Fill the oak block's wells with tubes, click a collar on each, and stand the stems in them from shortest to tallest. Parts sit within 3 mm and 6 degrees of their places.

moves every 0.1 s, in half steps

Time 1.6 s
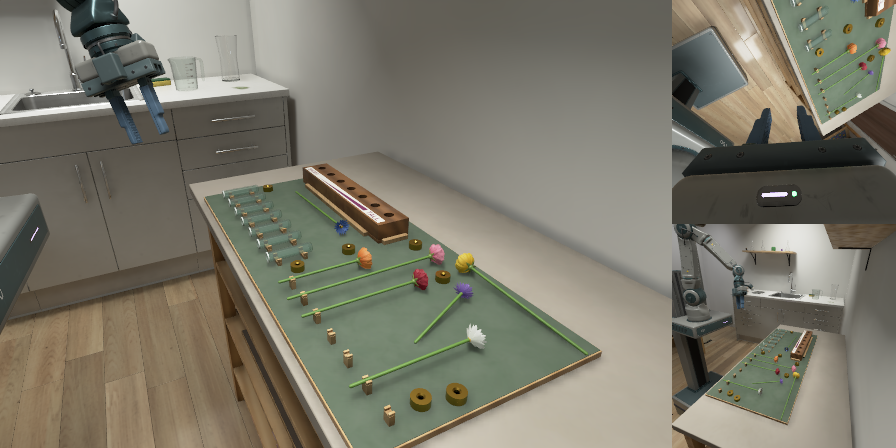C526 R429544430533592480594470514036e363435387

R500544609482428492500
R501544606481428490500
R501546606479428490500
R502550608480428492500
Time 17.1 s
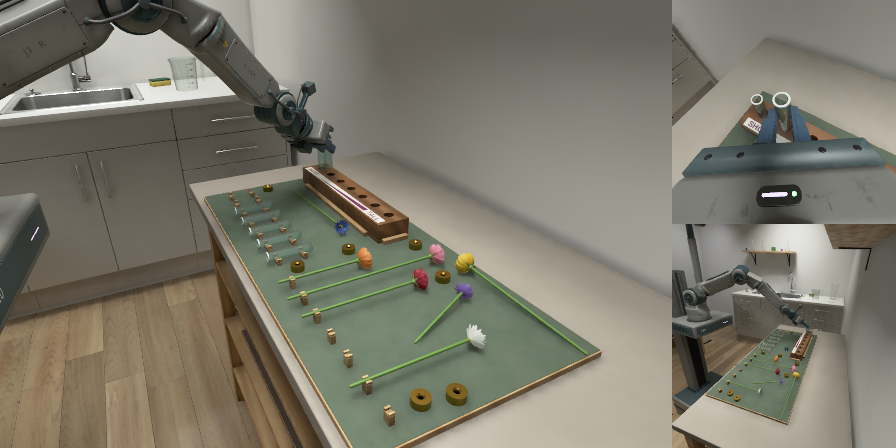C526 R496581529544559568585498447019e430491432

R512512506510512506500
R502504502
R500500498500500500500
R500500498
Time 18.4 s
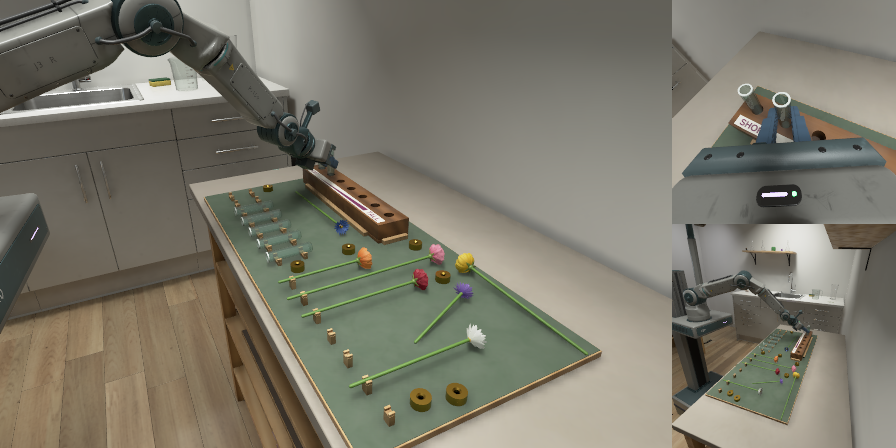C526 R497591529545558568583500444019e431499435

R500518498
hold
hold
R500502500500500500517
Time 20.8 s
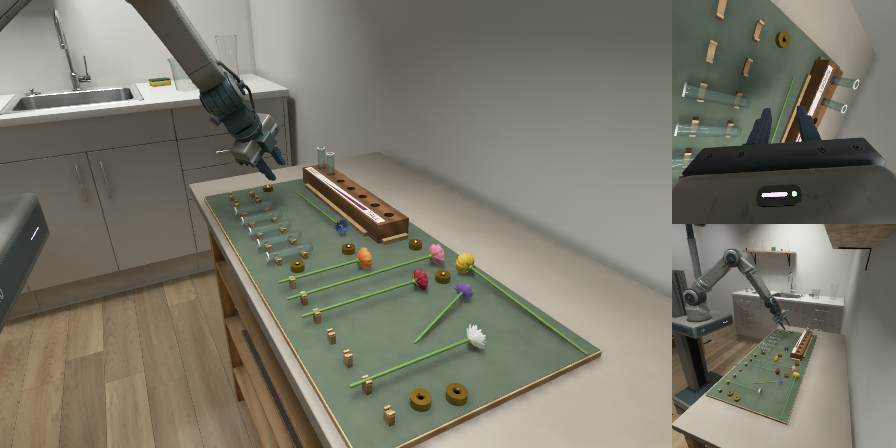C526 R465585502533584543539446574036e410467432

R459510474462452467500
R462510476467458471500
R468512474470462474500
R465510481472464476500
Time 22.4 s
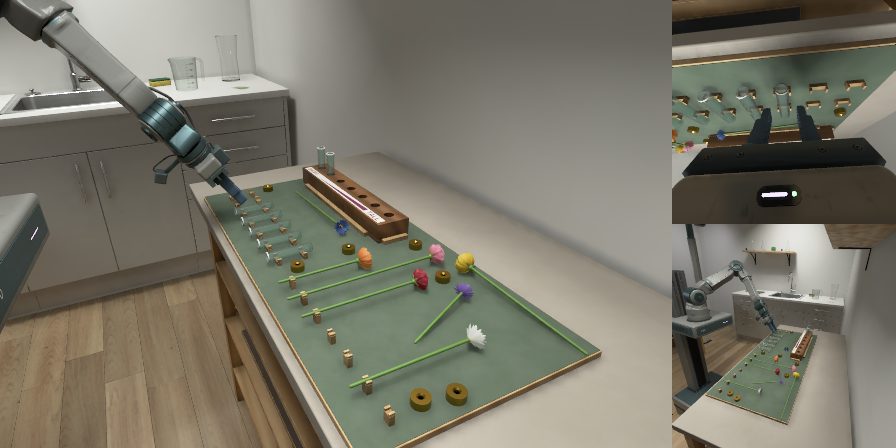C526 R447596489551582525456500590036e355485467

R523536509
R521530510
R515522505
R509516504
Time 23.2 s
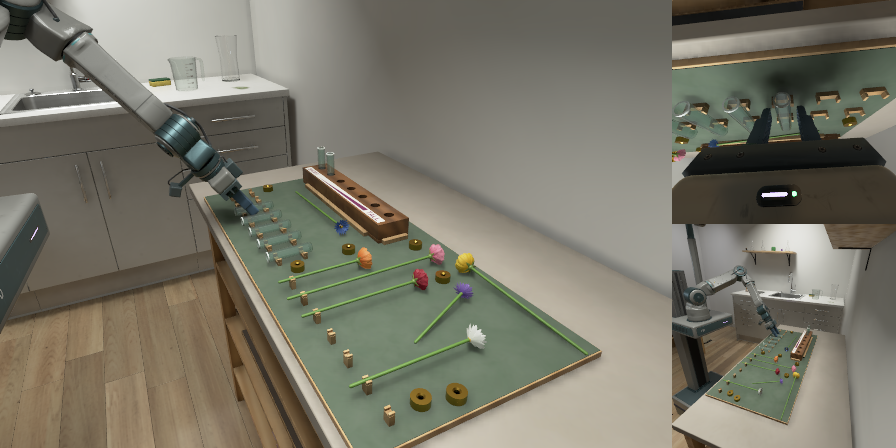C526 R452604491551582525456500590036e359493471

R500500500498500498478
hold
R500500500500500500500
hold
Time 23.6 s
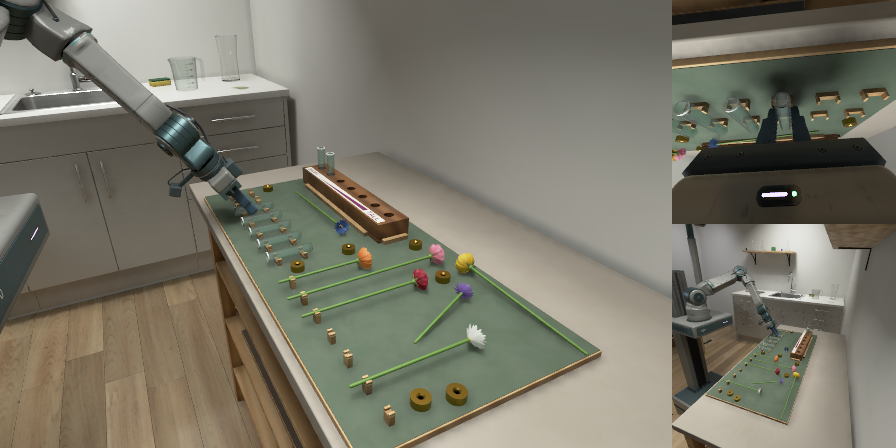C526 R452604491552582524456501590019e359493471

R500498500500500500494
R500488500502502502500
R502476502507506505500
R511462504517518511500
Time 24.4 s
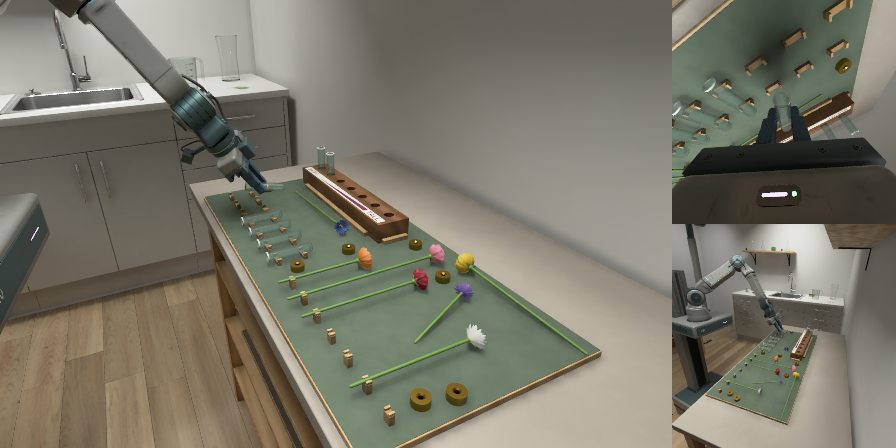C526 R460591495545583532495466594019e379474457

R544468521546552531500
R544472521546554531500
R546476521548556530500
R542480521548556530500e551502470
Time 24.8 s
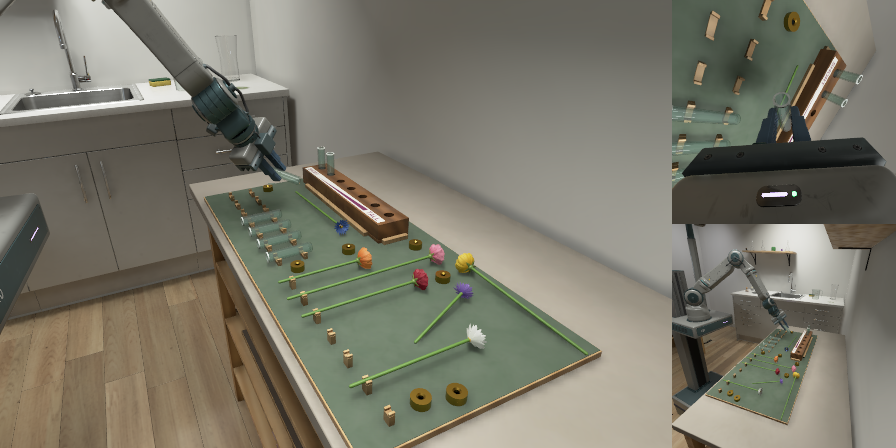C526 R469585500542580543541441569019e396469446

R542480521548554530500e545506474
R544482521548554530500e542508478
R546484521548554532500e537512483
R546486521548554532500e532514489
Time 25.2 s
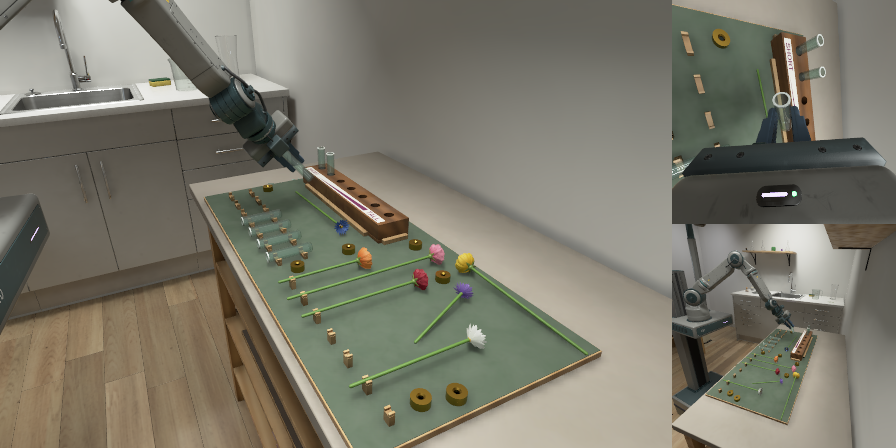C526 R477582504544574551572437529019e405471441

R544488521546556531500e529516492
R546486523546556531500e526518496
R550490524546556531500e525524501
R553492525548554530500
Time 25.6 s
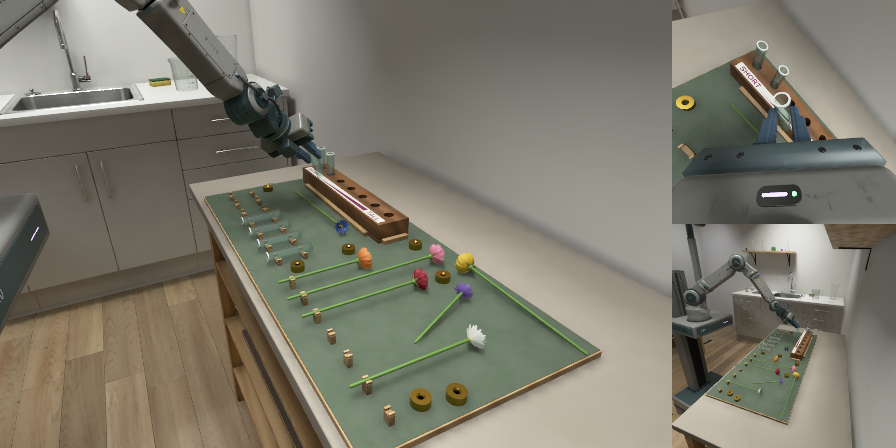C526 R489579510551565556586459469019e411475440

R555494525548554530500
R558498528545554529500
R558506528541550526500
R544514521531536520500
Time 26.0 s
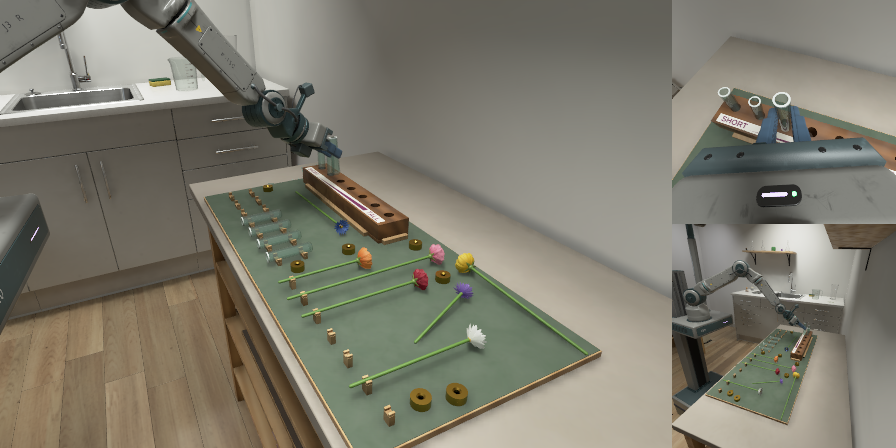C526 R501580516560559554571492430019e415483442

R525518511519522512500
R511510502510510506500
hold
hold
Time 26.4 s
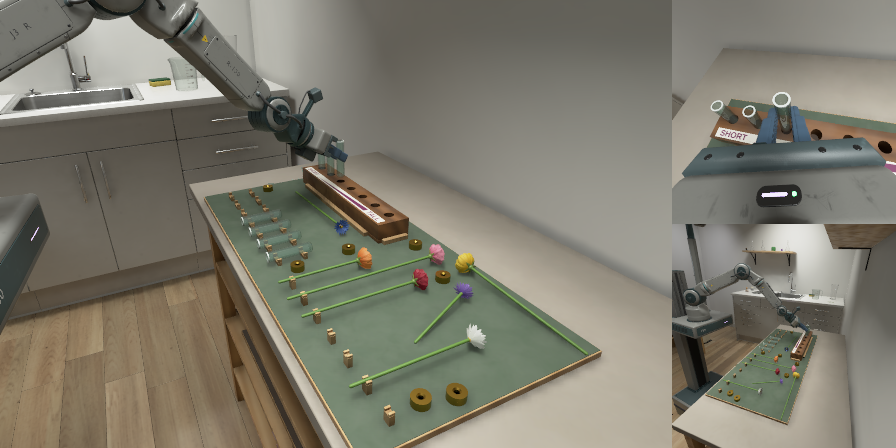C526 R503582516561558554566500425019e417487444

R500500500
R500502500
R500508500
R500516500500502500500
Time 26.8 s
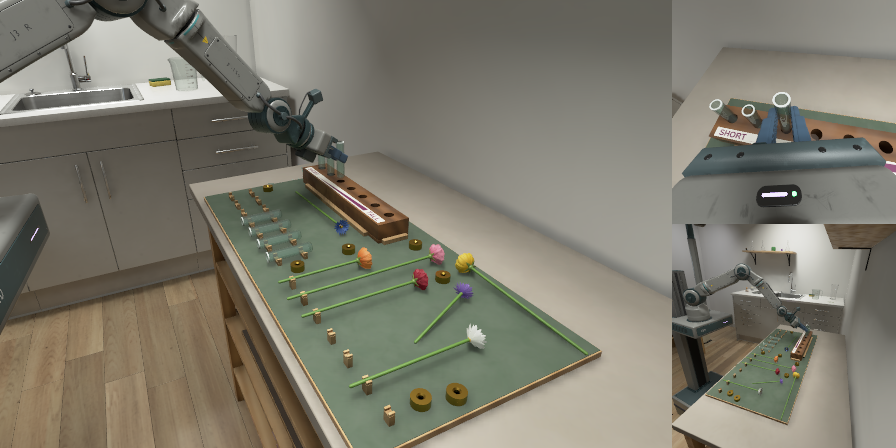C526 R503583516561558554566500425019e417488444

R500526500
R500534500
R500536500
R500536498
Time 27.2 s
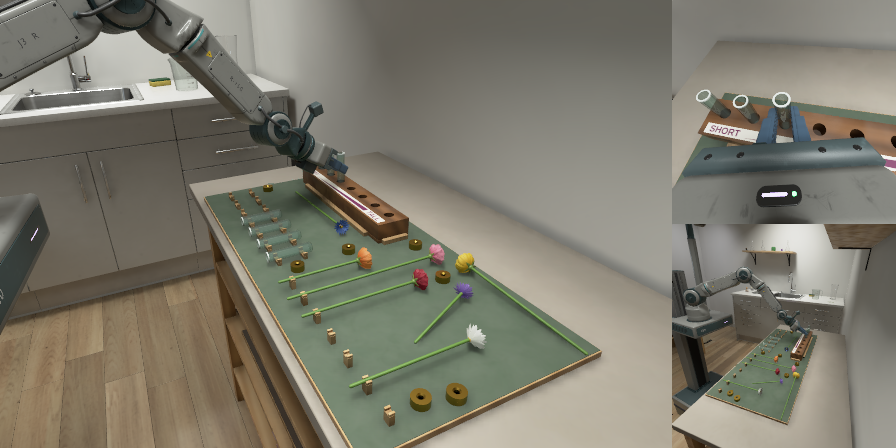C526 R503590516562558553565500424019e418492446

R498526500
R500518500
hold
hold
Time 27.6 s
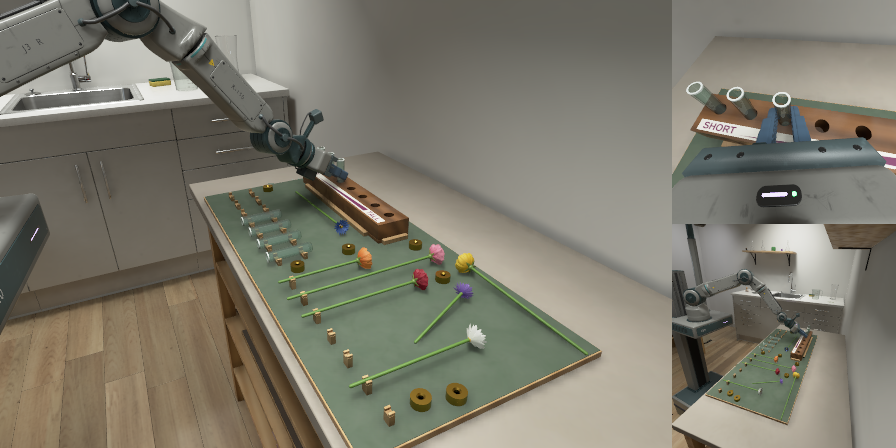C526 R503593516562558553565500424019e419495447

hold
R500500498500500500517
hold
hold
hold
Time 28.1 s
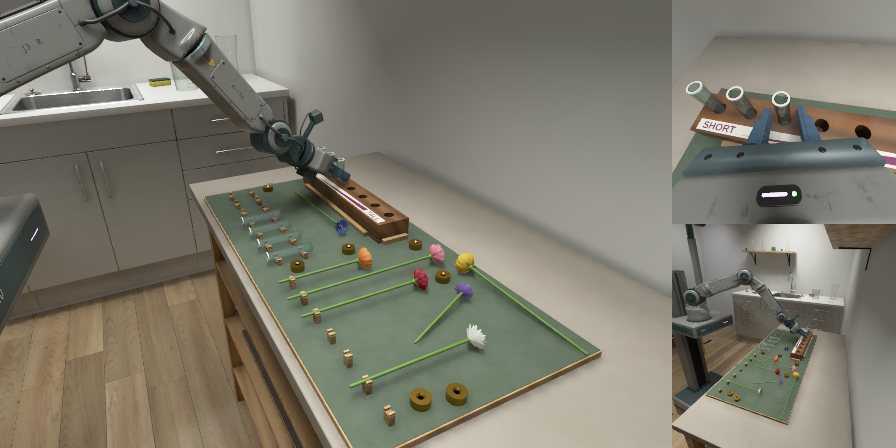C526 R503594516562558553565500424036e419495447

R495494497
R490486492
R478474482495494495500
R464462469485482489500
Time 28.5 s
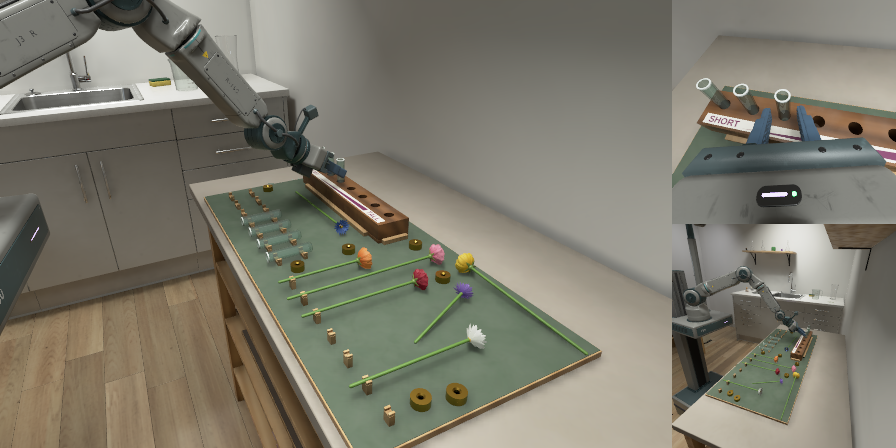C526 R501591514562558554567498426036e417491446

R452460461471466482500
R450470458459454474500
R450484458454446469500
R451492462452442468500
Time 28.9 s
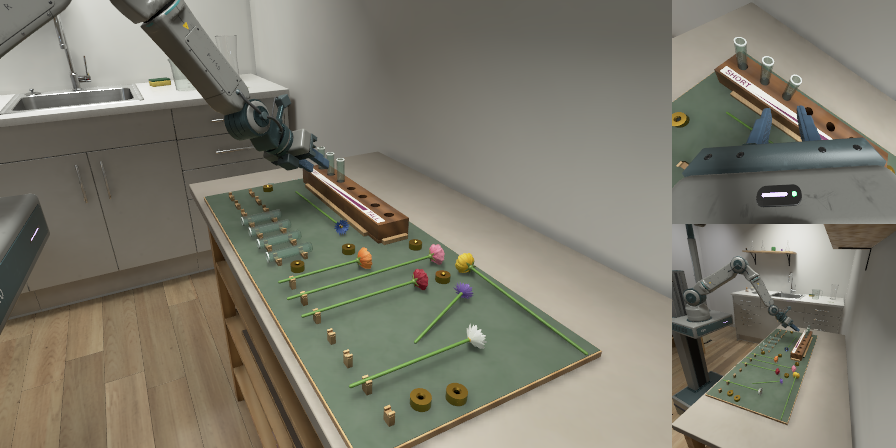C526 R490584506555562556583468454036e412478441

R453496463450442468500
R455500465450444468500
R456502467450444470500
R458504466452442470500
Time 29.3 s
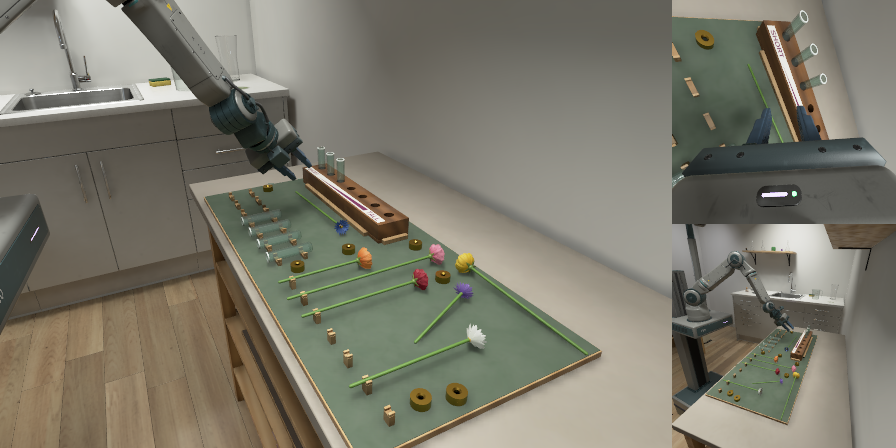C526 R479584497545572553578439516036e407471440

R460504466452442468500
R458506468452444468500
R459508470450444468500e448490526
R461508470450444468500
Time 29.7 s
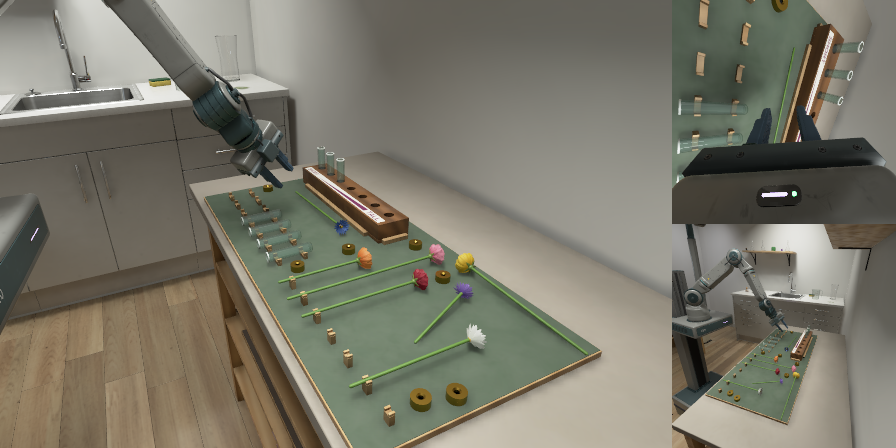C526 R471585491542578546549438561036e397468443

R458510468452444468500
R456512467452444470500
R456514467452444470500
R457516464452444470500
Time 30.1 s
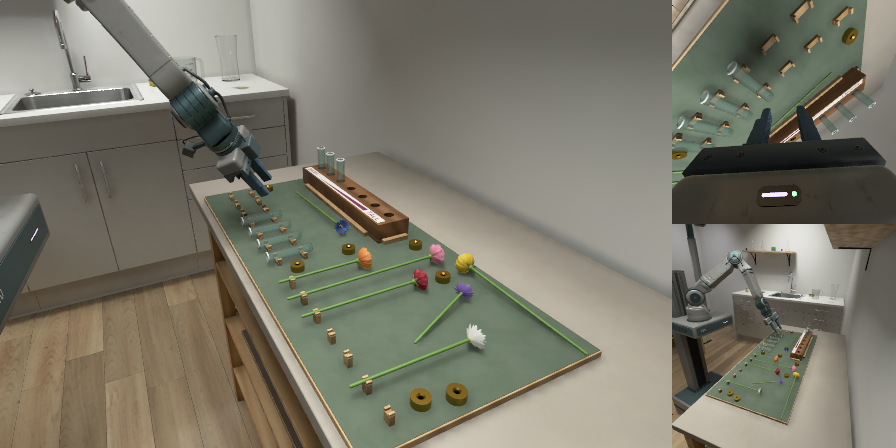C526 R461587483544583534497464593036e383469451

R455524463454446469500
R453530463457448471500
R465530471464458475500
R484528483476472483500
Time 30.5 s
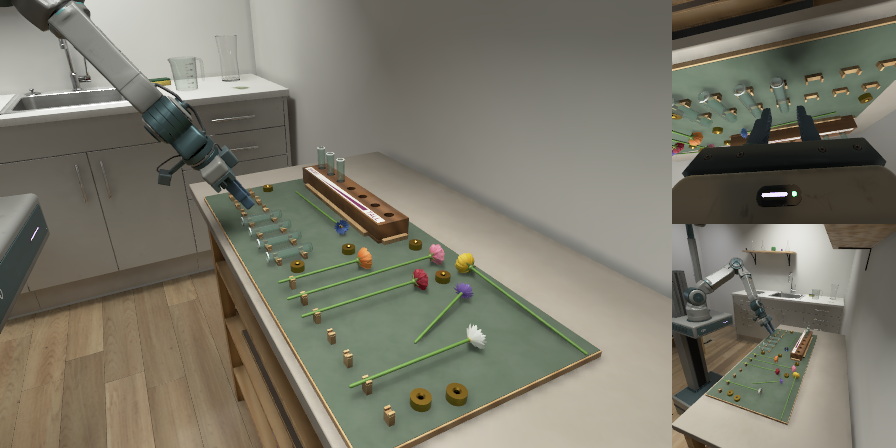C526 R453593476550582526460496592036e363480463

R496520493486484491500
R500510498
hold
hold
hold
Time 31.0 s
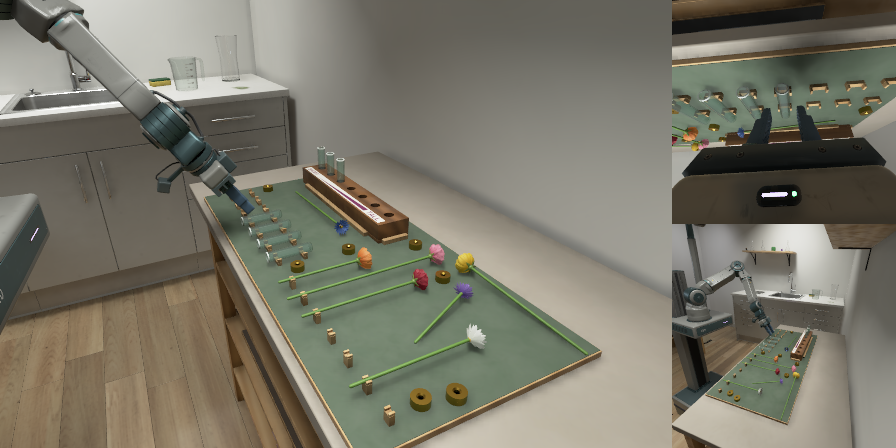C526 R453595476551582525456501590036e360485466

R509516504
R518530508
R523536511
R521530510
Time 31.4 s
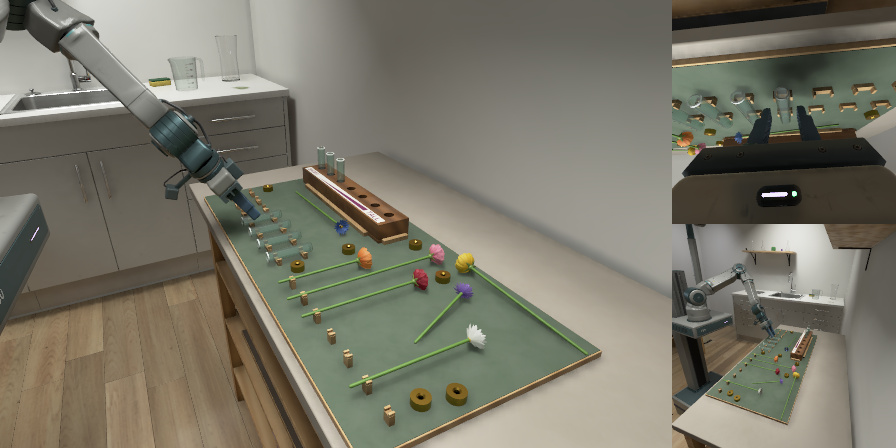C526 R455599477551582525456501590036e363490469

R513522505
R509514504
R505506503
hold
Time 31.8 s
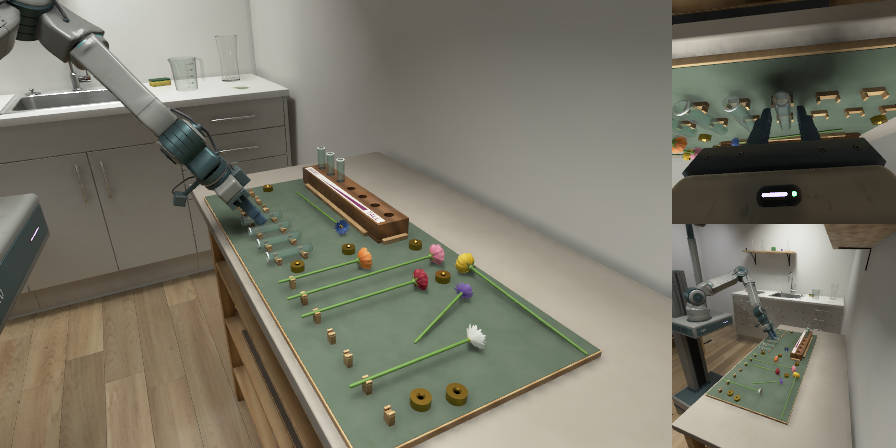C526 R458604478551582525456501590036e365494470

hold
R500500498500500500478
hold
hold
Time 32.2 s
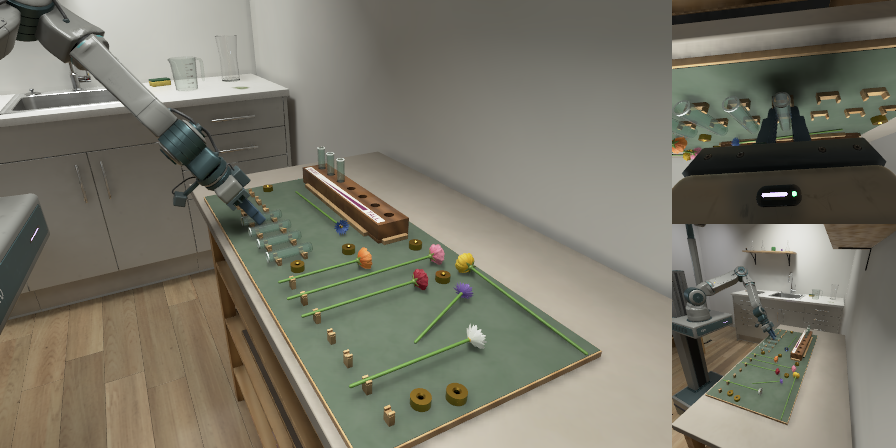C526 R458604478551582525456501590019e365494470

hold
R500498500
R500488500502502502494
R502476502505506503500
R511464504514518509500
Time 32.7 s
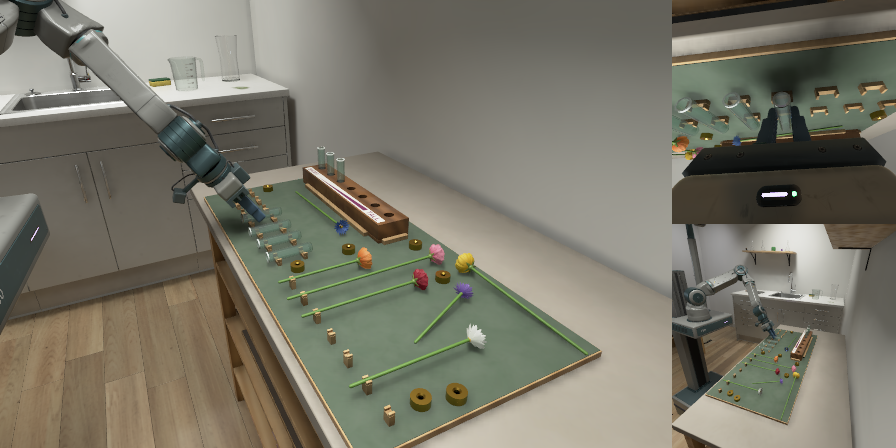C526 R458601478551582525458499591019e366490469

R521454510527532519500e557426452
R534452515536544525500e580420437
R541454519543550527500e593426428
R544460523546552531500e593442428
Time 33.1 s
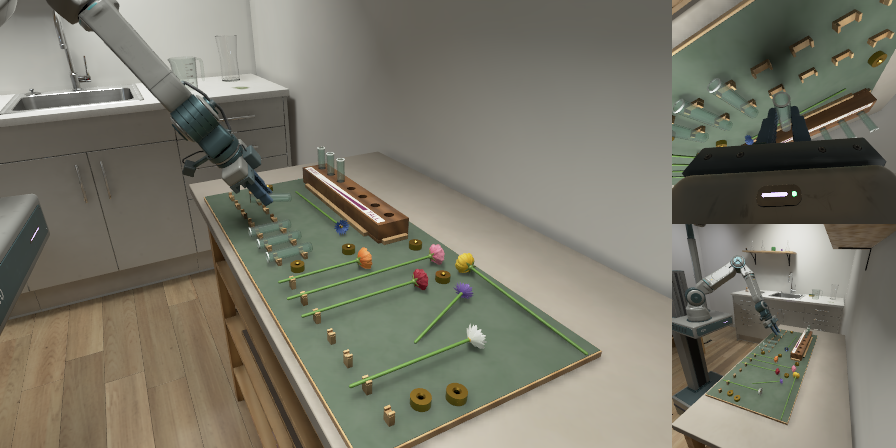C526 R464592482546583531489471595019e381475457

R544468521546554531500e586460434
R546474521546554531500e577476440
R544476521548554530500e566486446
R544478521548554530500e559494454
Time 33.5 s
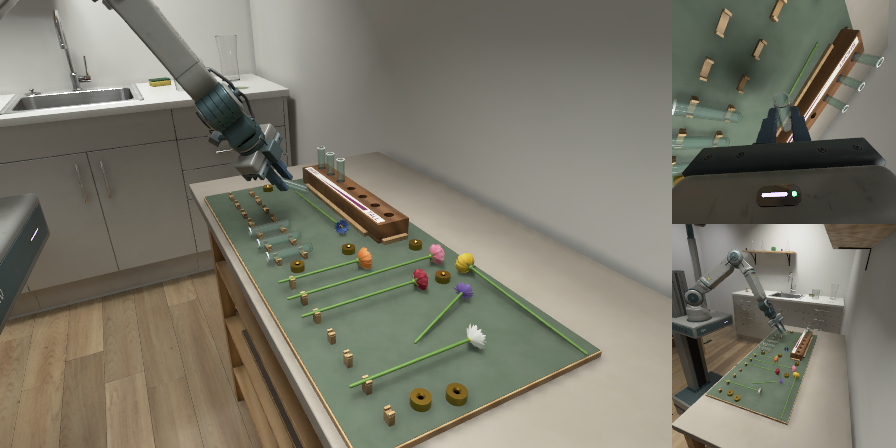C526 R473587486542581540529446579019e398469444

R544478521548556530500e551498462
R544482521548556532500e546504469
R544486521548556532500e541510474
R544486523548556530500
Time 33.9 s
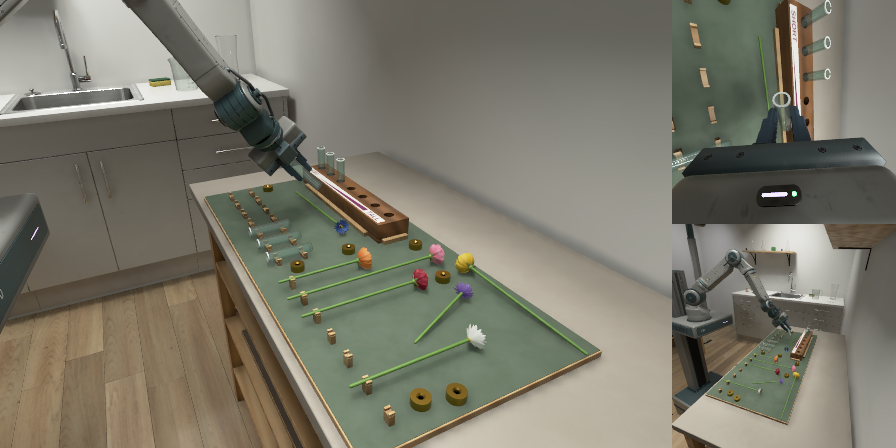C526 R484582491544574551572437529019e408469436

R544486523546556531500
R546488523546554531500
R550490522548554530500
R553490525548556530500
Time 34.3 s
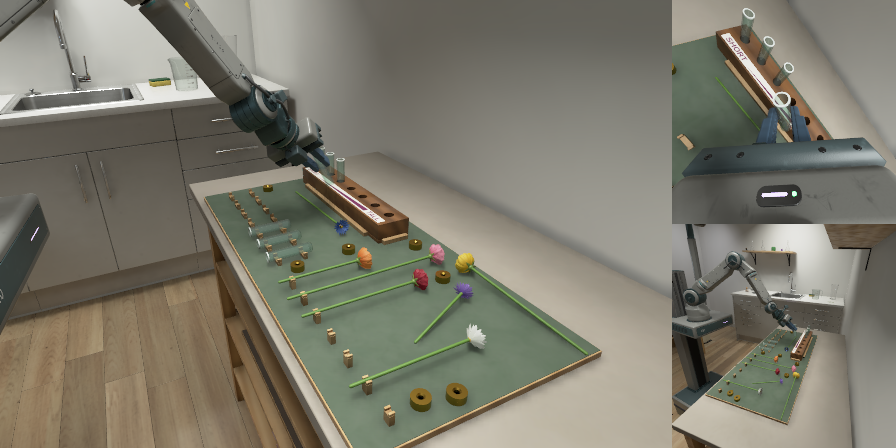C526 R494580496550566556586455475019e415473433

R553494527548556530500
R558500528545552529500
R557506526541548528500
R543514519531536520500
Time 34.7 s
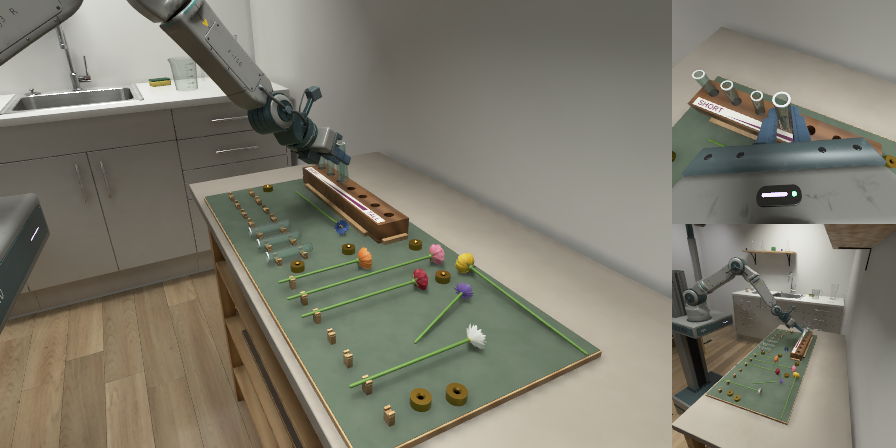C526 R504579501558560555576485437019e421481434

R525518513519524512500
R510512506510512506500
hold
hold
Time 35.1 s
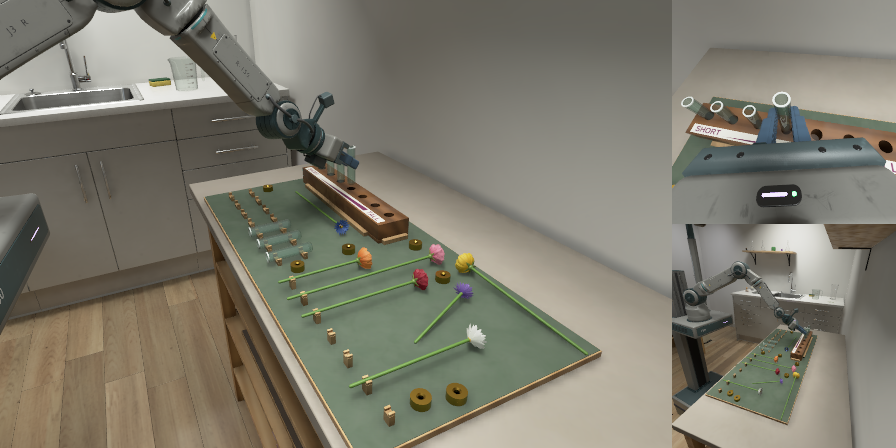C526 R509582504562558554565500424019e423485436

hold
hold
R500508500
R500516500
R500528500
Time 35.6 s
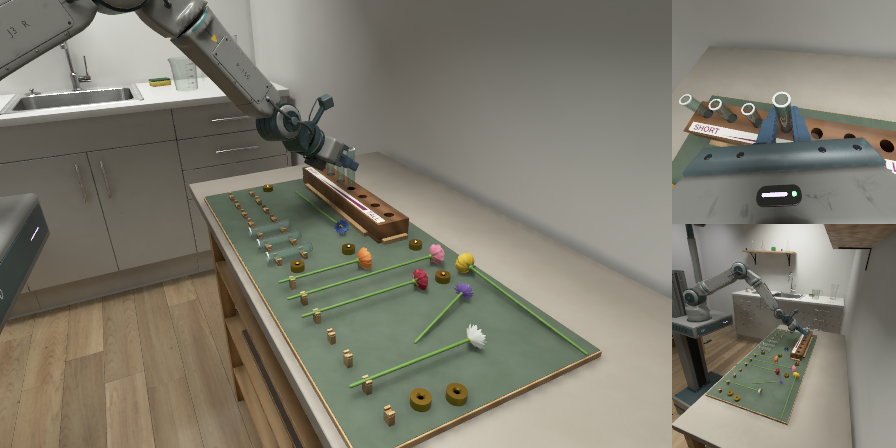C526 R509584504561558554566500425019e423486437

R500534500
R500536500
R500534500500500498500
R500526500
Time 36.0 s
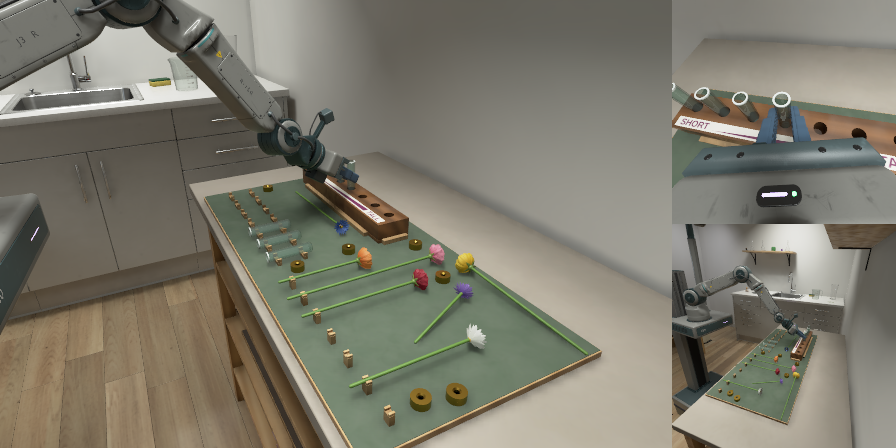C526 R509591504562558554566500425019e424491439

R500518498
hold
hold
R500502500
hold
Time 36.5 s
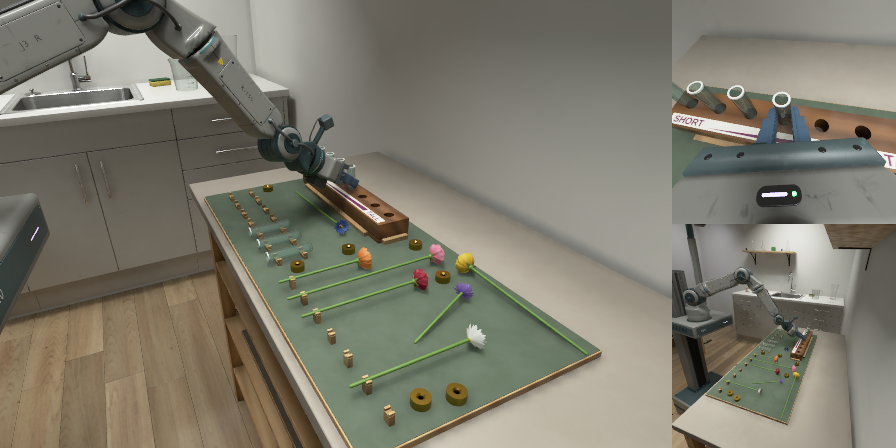C526 R509593504562557554566500425019e425493440

R500502500500500500517
hold
hold
hold
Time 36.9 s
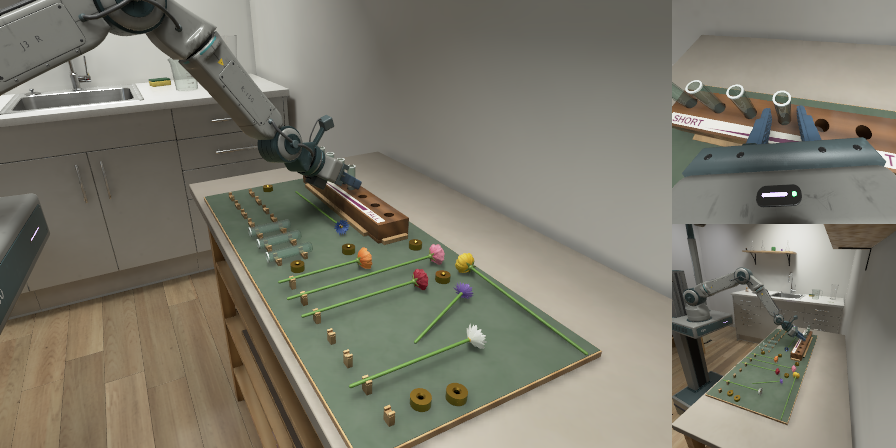C526 R509594504562557554566500425036e425493440

R498496498
R492490493
R485480487498498500500
R472466476490488494500
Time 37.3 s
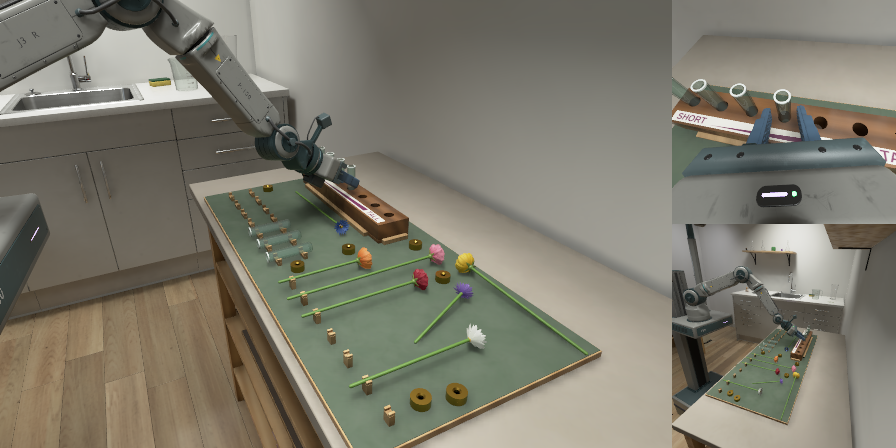C526 R508592502562558554566499425036e424490439

R459460464479474486500
R450464458466460477500
R447476456457448471500
R448488460452444468500
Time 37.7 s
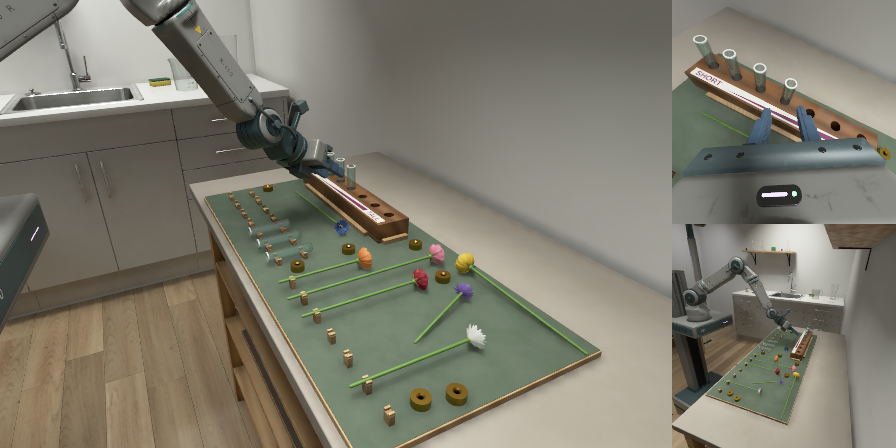C526 R497584494555561556582473449036e418478435

R452494461450442468500
R455498465450442468500e468472503
R458500466450442468500
R456504469452442468500
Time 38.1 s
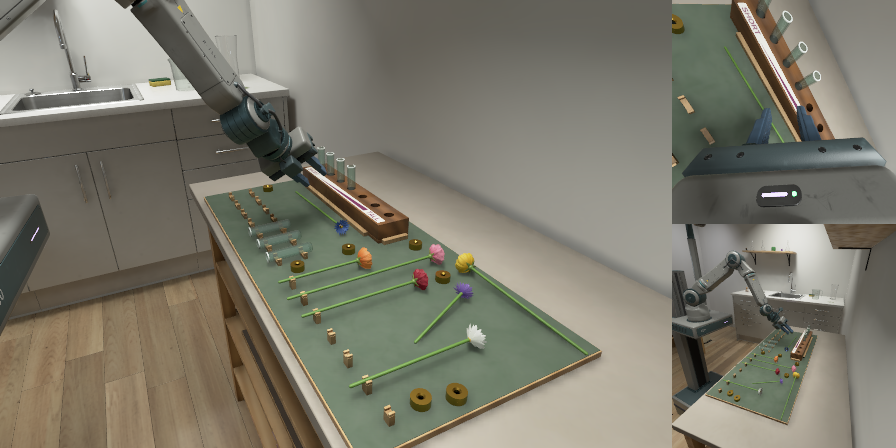C526 R488584486547570554582443503036e412471435

R458504468452444468500
R460506466452444470500
R460506468452444470500
R460508468452444468500
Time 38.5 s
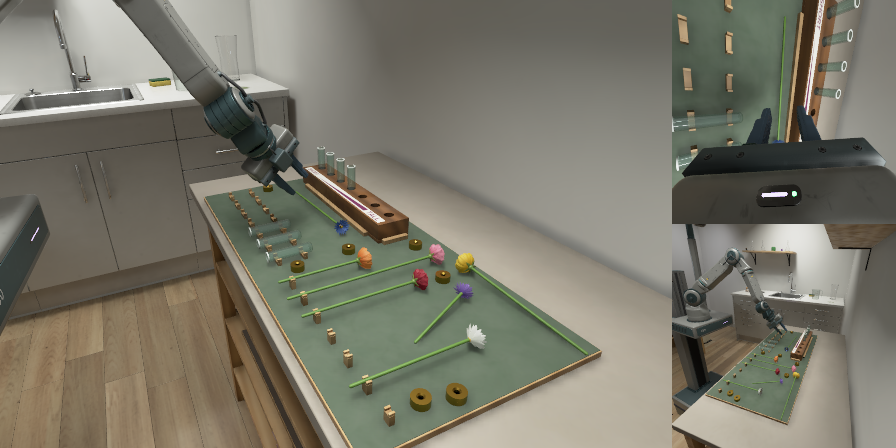C526 R479585479542578547554437555036e403467438

R460510468450444468500
R458510468452444468500
R458512466452444470500e431510550
R455516465452444470500e425522558
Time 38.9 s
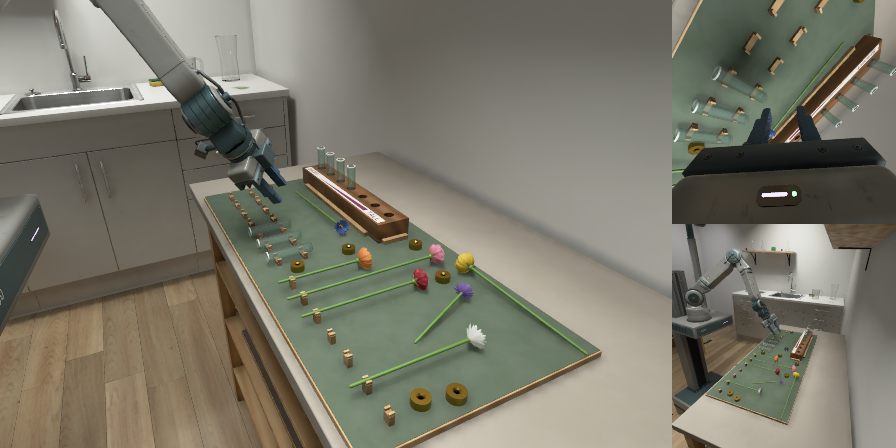C526 R470587472543583536509456589036e391468447

R455520465452446470500
R455526463454448469500
R457530464459452472500
R474530477471464480500
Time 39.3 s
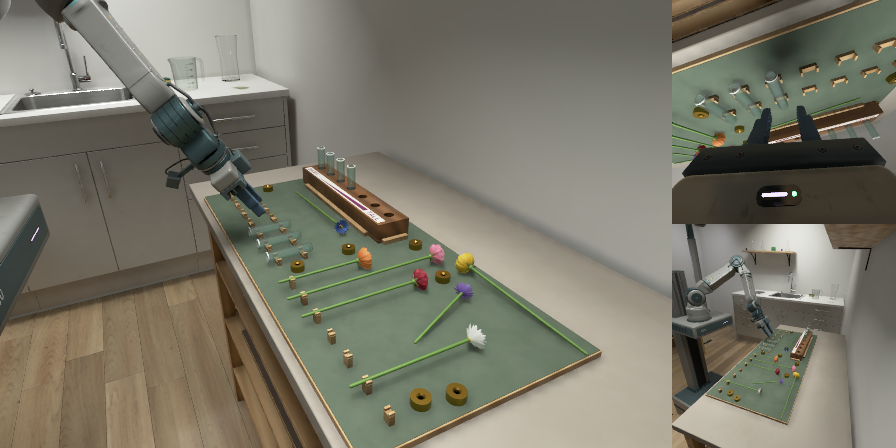C526 R460592464549583526466490594036e373478461

R492524490481478488500
R501514494490490494500
R500506498
hold
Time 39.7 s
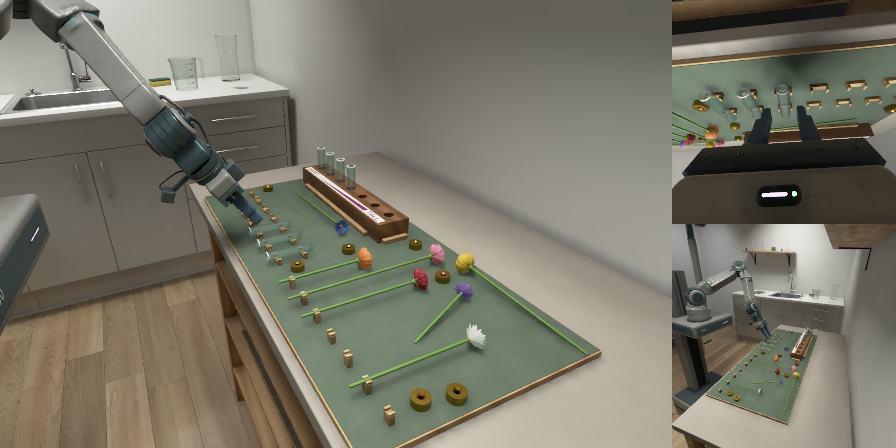C526 R459595462551582524456501590036e368485466

hold
R509514504
R519530510
R523536511
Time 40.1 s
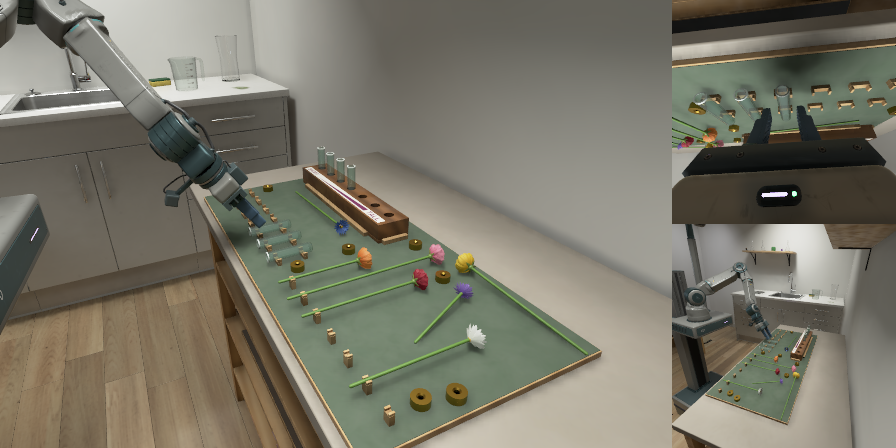C526 R460597463551582524456501590036e370488467

R521532510
R513522505
R507514505
R505506503
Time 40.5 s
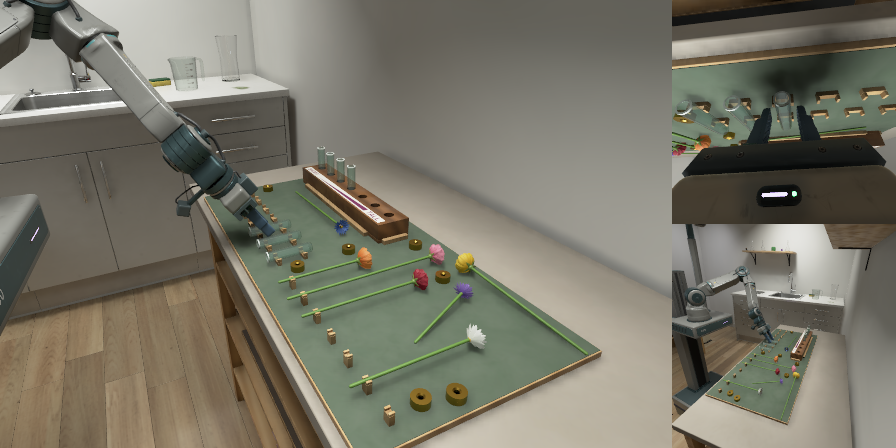C526 R464603465551582524456501590036e374493469

hold
hold
hold
R500500498500500500478
hold
